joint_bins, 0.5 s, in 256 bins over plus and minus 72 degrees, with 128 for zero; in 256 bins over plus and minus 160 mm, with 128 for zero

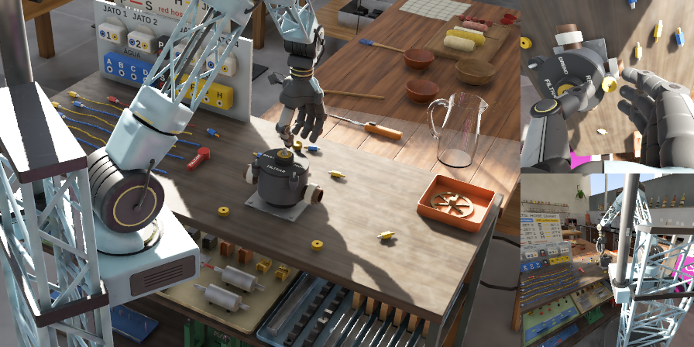R joints -3 32 26 107 -20 46 21, 641 253 990, 0 -1 -100, 95 32 0, 39, tips 0 -32 176, 30 30 178, 0 30 178, -30 31 178. Torso joints 519. Base. Camera -321 -1158 2010, 43 71 -56, 87 -50 4

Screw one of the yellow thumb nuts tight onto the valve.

144 134 150 128 110 133 51 66 128 128 128 128 128 128 128 128 128 128 128 128 127 128 128 128
